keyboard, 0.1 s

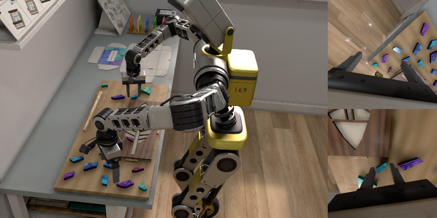R -115 1049 1514, 0 100 0, -99 0 -15, 42. L -154 925 889, 0 100 -1, -45 1 89, 110. Base. Camera 1097, 2 60 80, 100 -3 0

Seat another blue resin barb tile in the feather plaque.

R> f3
